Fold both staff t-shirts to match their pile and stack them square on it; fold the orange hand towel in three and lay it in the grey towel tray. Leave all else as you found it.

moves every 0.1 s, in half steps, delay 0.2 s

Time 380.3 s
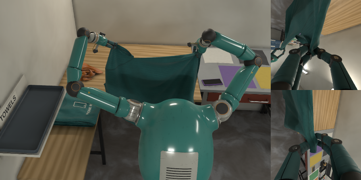C540 R597714592499582557500443582000t500494646i512504647m488506647e664700553 L474707603565557549440500580000t500501644i512494647m488499646e428716513

R500566500482528505500e497506508 L498556499497502505500
R500562500483528503500e497498501 L501552498
R501558503485526505500e494502506 L500552500498502503500e497510491
R501556503485526505500e496512514 L499550502498502503500
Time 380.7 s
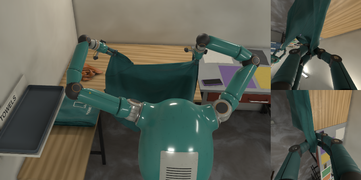C540 R597728593507589545518454587000t500494646i512504647m488506647e663701556 L474720603565560547441500581000t500501644i512494647m488499646e428715507

R501554503485526505500e495514516 L501546503497502505500
R501550503485524505500 L501542503
R501546503486522503500 L501540503498500503500
R501542503488520504500 L501534503498500503500
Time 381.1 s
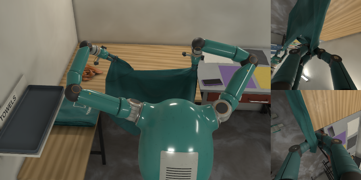C540 R597740593511594533536465586000t500494646i512504647m488506647e661704559 L474730604564562546442500581000t500501644i512494647m488499647e428716506

R501540503488520504500 L499532504498502503500
R499536504491518503500 L499528504
R499532504492514502500 L501524503499502502500
R501518503494508501500 L500514500499500502500
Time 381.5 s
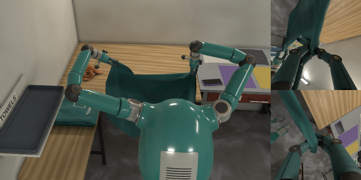C540 R597749594513596523549473583000t500494646i512504647m488506647e660707562 L474737605563563545443500582000t500501644i512494647m488499647e428717506

L500504500
hold
hold
hold
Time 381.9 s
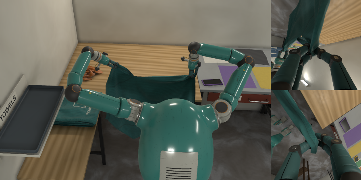C540 R597751594513597520553476582000t500494646i512504647m488506647e660708563 L474739605563564544443500582000t500501644i512494647m488499647e428717506

hold
R502500501 L499500502
hold
R499500502500502500500
hold
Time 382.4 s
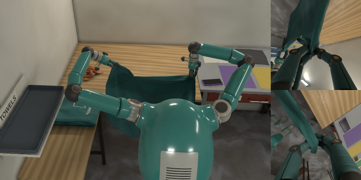C540 R597751594513597520552476582000t500494646i512504647m488506647e660708563 L474739605563564544443500582000t500501644i512494647m488499647e428717506

L500500500
hold
hold
hold
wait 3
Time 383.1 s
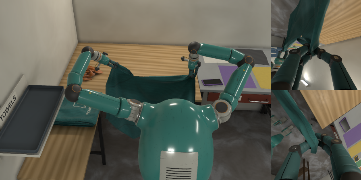C540 R597751594513597520553476581000t500494646i512504647m488506647e660708563 L474739605563564544443500582000t500501644i512494647m488499647e428717506

B502500500
B510500500
B523500500
B537500500
B549499500
B557499500
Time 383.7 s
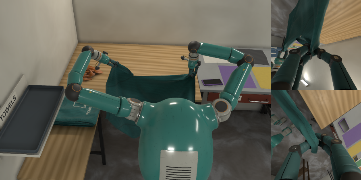C540 R597751602513597521553475581000t500494646i512504647m488506647e660708572 L474739613563564545442500582000t500501644i512494647m488499647e428717515

B561499499
B562499499
B560500500
B556500500
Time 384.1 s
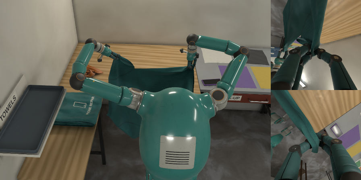C540 R599751629513597520553476581000t500494646i512504647m488506647e662708597 L476739639563564544443500582000t500501644i512494647m488499647e430717541

B548500500
B536499500
B523499500
B510500500
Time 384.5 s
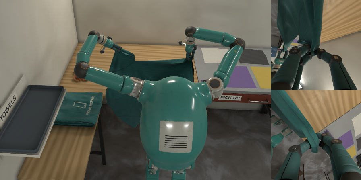C540 R600752651513597520553476581000t500494646i512504647m488506647e663708618 L477740662563564544443500582000t500501644i512494647m488499647e431717562

hold
B500500500
B502500500
B503500500
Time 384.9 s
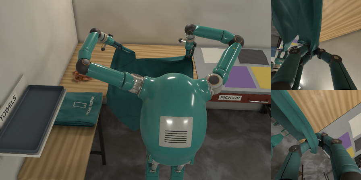C540 R600751652513597520553476581000t500494646i512504647m488506647e664708621 L477739663563564544443500582000t500501644i512494647m488499647e431717564

B504500500
B506500500
B507500500
B507500500
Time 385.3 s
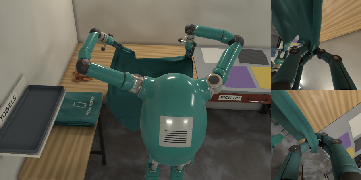C540 R600751653513597520553476581000t500494646i512504647m488506647e664708622 L477739664563564544443500582000t500501644i512494647m488499647e431717566

B507500500
B508500500
B509500500
B509500500
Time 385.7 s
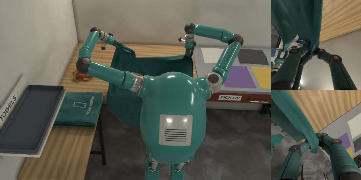C540 R601751657513597520553476581000t500494646i512504647m488506647e664708625 L478739668563564544443500582000t500501644i512494647m488499647e431717569

B509500500
B510500499
B511500499
B511499500
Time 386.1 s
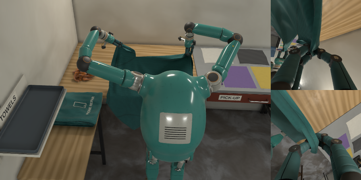C540 R601751661513597520553476581000t500494646i512504647m488506647e664708629 L478739672563564544443500582000t500501644i512494647m488499647e432717573

B511499501
B511500500
B511500500
B510500500
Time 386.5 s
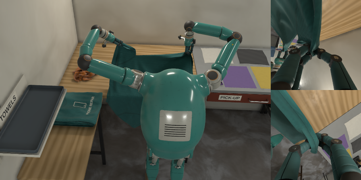C540 R602751666513597520553476581000t500494646i512504647m488506647e665708634 L478739677563564544443500582000t500501644i512494647m488499647e432717578

B510500500
B510500500
B510500500
B510500500
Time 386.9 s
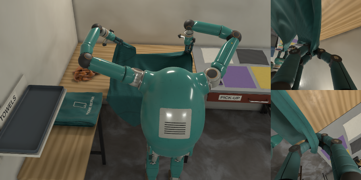C540 R602751670513597520553476581000t500494646i512504647m488506647e665708639 L479739681563564544443500582000t500501644i512494647m488499647e432717583

B510500500
B509500500
B508500500
B507500500
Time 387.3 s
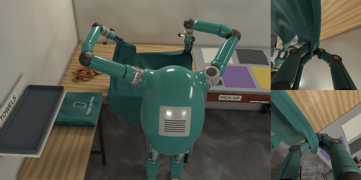C540 R602751674513597520553476581000t500494646i512504647m488506647e665708643 L479739685563564544443500582000t500501644i512494647m488499647e433717587

B506500500
B506500500
B505500500
B504500500
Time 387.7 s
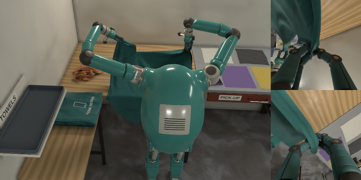C540 R602751677513597520553476581000t500494646i512504647m488506647e665708646 L479739688563564544443500582000t500501644i512494647m488499647e433717590

B503500500
hold
B501500500
hold
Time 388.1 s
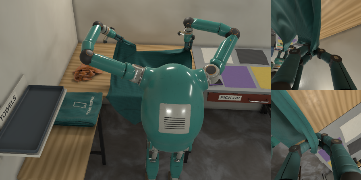C540 R602751679513597520553476581000t500494646i512504647m488506647e665708647 L479739690563564544443500582000t500501644i512494647m488499647e433717591

hold
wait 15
R504506505501498498500 L503510507
R505514511503494499500 L507520514502498501500
R507520514503492499500 L510526521502498504500
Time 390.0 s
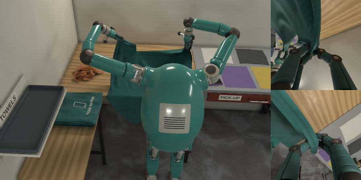C540 R602751679513597520553476581000t500494646i512504647m488506647e665708647 L479739690563564544443500582000t500501644i512494647m488499647e433717591

R508522517504492498500 L509528523504498505500
R510524518504492498500 L510532525505498503500
R511524519506490499500 L511536527503498502500
R512526522506490499500 L513536528502498504500
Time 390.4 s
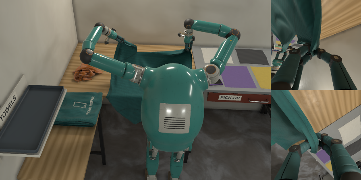C540 R604756683513596524547473584000t500494646i512504647m488506647e667711648 L481746695561564547441496581000t500501644i512494647m488499647e432718595

R512528522505490496500 L515538529504496505500
R510530521505490496500 L512538529505496503500
R510528521506488499500 L512538529505498503500
R510526521506488499500 L512536529504498505500
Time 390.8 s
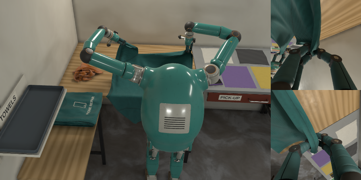C540 R606762687513595529540468586000t500494646i512504647m488506647e669715648 L484754701558564550440493580000t500501644i512494647m488499647e432720600

R511526519506490499500 L513536528504498505500
R510524518504492498500 L512532525505498503500
R508522517504492498500 L509530523503496502500
R507520514504492498500 L508526520502496504500
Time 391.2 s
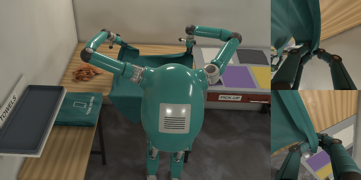C540 R608767691512594532534465587000t500494646i512504647m488506647e672718648 L486761707556564552439489579000t500501644i512494647m488499647e431722605

R508518513504494498500 L508522517
R504510508503496499500 L505514511
hold
L498500499502500501500
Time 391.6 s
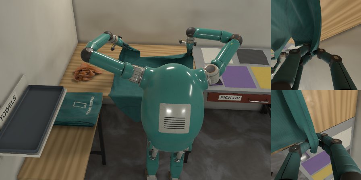C540 R610771695512593536529462588000t500494646i512504647m488506647e673720648 L488767711554565554438487578000t500501644i512494647m488499647e431725609

L498498499
hold
hold
hold
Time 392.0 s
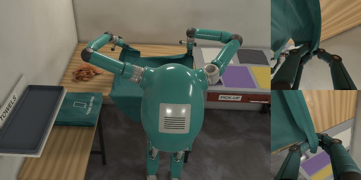C540 R610771695512593536529462588000t500494646i512504647m488506647e673721648 L488767711554564554438486577000t500501644i512494647m488499647e431724609

L500500500
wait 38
R501510510 L501510513502500501500
R502522518503498499500 L501520524505500503500
R502528526506496499500e497508505 L502528533507500504500
R501528527506496499500 L503528535507500504500
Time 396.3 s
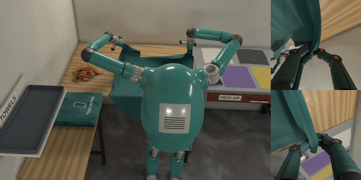C540 R610773696512593536529462588000t500494646i512504647m488506647e673722649 L488768713554564555438485577000t500501644i512494647m488499647e431726611

R502530530506498499500 L502530537507500507500
R502532533507498497500 L501530539507500507500
R501534534507496497500 L503532543508500506500
R502532537507496500500 L502532547510500507500
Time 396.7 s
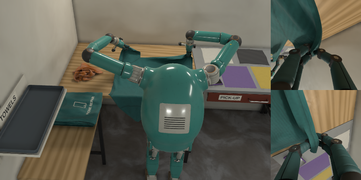C540 R610779702512591540526458587000t500494646i512504647m488506647e672725650 L488774720551563558439479577000t500501644i512494647m488498647e431731618

R502534540507496500500 L501532549512500508500
R501534542508496498500 L502532552509500508500
R502532544508496498500 L501532553509500508500
R501530546508496498500 L501530556512500508500
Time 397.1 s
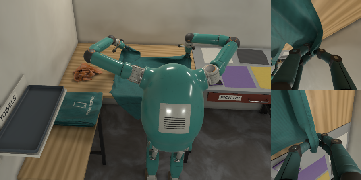C540 R610786711512589545523454586000t500494646i512504647m488506647e671729653 L489781731548562562441471575000t500501644i512494647m488498647e432738627

R502528547508496498500e487514513 L501528556512500508500e517526543
R502528547508496498500 L500528558511498509500
R502524547508496498500 L501524560512498510500
R501524549508496498500 L502526559512498510500
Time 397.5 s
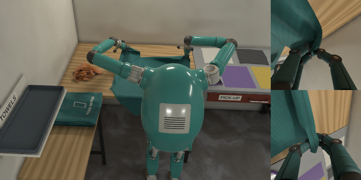C540 R611792721512586550520449583000t500494646i512504647m488506647e668733656 L489788743545560566443462573000t500501644i512494647m488498647e436745636

R500522550508496498500 L499522559512498510500
R499522549508496498500 L496522560511498509500
R497518551508496498500 L496520560511498509500
R499518549508496498500e482514512 L498518558511498509500
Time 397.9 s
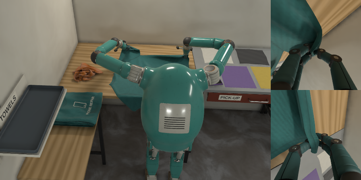C540 R611798733511582556517443581000t500494646i512504647m488506647e665738659 L489794757540557572446451568000t500501644i512494647m488498647e442752645

R497516548508496498500e480512513 L496516557511498509500
R495512547508496498500e481512511 L494516556511498509500
R496512546508496498500e481514511 L494514553512498508500
R497512544507496500500 L494512549510498507500
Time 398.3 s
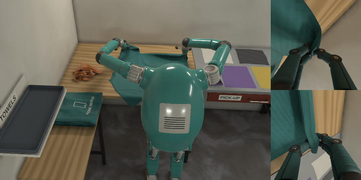C540 R610801744511579561513439578000t500494646i512504647m488506647e660741662 L488797770535554577448443564000t500501644i512494647m488498647e449758653

R497510541507496500500 L495510547509496508500
R496506538506498499500 L495508544509496508500
R497506534506498499500 L496508543507498507500
R499504531506498499500 L495508537506498506500
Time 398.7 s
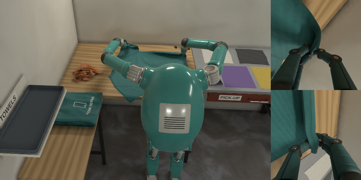C540 R609803752510576564511435575000t500494646i512504646m488506647e656744664 L487799779532550580450437560000t500501644i512494647m488498647e458762659

R500502519 L497504522
hold
L498498499502500501500
hold
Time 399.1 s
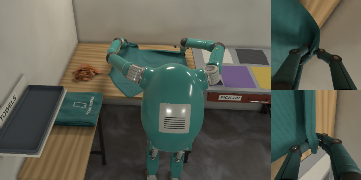C540 R609804757509575566510433574000t500494646i512504646m488506647e654746665 L486801785530549582452433557000t500501644i512494647m488498647e464765663

hold
hold
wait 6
R500500500500498500500 L500486493499502502500
R500498500500496500500 L499472483496504502500
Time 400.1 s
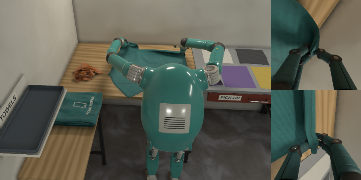C540 R609804757509574566510433574000t500494646i512504646m488506647e654746665 L486800785530549582452433557000t500501644i512494647m488498647e463765663

R500496500500496500500 L500464478495506504500e474468488
R500494500500496500500 L499464476495506504500e474466488
R500494500502494501500 L500464474495508504500e474470485
R501496498502494501500 L501462469495508504500
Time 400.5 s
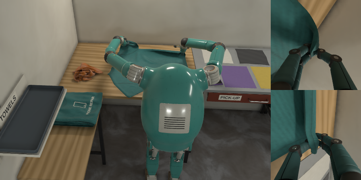C540 R609804757508575566508433574000t500494646i512504646m488506647e655745665 L486795782531551580455434560000t500501644i512494647m488498647e458759660

R501498498500494500500 L501466465494508506500
R500494500500494500500 L501462465494508506500
R501496498500494500500 L502468461494508506500
R501498496500494500500 L503470456494510506500
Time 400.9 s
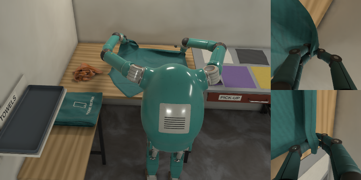C540 R609802757505574567505433574000t500494646i512504646m488506647e657745664 L487787775534555576461435565000t500501644i512494647m488498647e452753656

R500500493500496500500 L502470453494512506500
R501500491500496500500 L503468449494514506500
R502498489500494500500e511492495 L504470443493514507500
R502498487500494500500e512490493 L504474440493514507500
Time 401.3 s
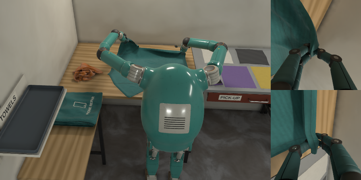C540 R609802756502574567502433574000t500494646i512504646m488506647e659745663 L487780765537560571468436570000t500501644i512495647m488498647e446748650

R502498487500494500500 L505480438493514507500
R503500485 L505488438493514507500
R501502484499496502500 L506496437494512508500
R500502486499496502500 L504502436497512508500
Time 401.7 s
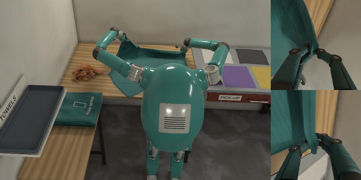C540 R609802753499574567499433574000t500494646i512504646m488506647e661743661 L488775752540565564479438576000t500501644i512495647m488498647e441743642

R502504487500496500500 L504512433498512506500
R500506486500496500500 L505516434498512506500e479474455
R501506484500496500500 L505520434497512508500
R501506484500496500500 L504522436497512508500
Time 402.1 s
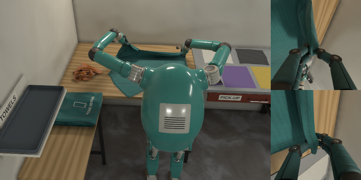C540 R609803750497574567497433574000t500494646i512504646m488506647e664743660 L489777736542569559490439579000t500501644i512495647m488498647e435738633

R500506486500496500500 L504524440498512506500
R500508486 L504526443499512504500
R502508487 L505532446499510504500
R502508487 L504536450498508506500
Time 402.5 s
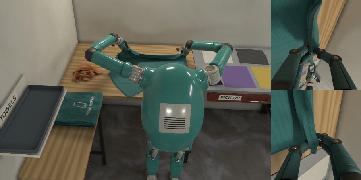C540 R609804747495574567495433574000t500494646i512504646m488506647e667744659 L490781724543571555499439580000t500501644i512494647m488498647e432734623

R502510487 L505540453500508507500
R500512488 L504542454501508506500
R500510488 L503544456501508503500
R500510488 L502542461499508504500
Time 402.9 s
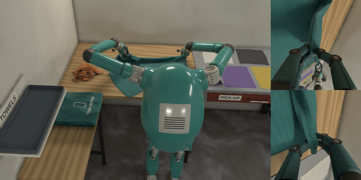C540 R610806744495574567495433574000t500494646i512504646m488506647e668745658 L491790713543573553506439579000t500501644i512495647m488497647e431731617

R500510488 L503540463499506504500
R502510489e505494496 L503540466502506504500
R502510489e505494496 L502538468502508504500
R499508490e504502498 L503538471502508504500
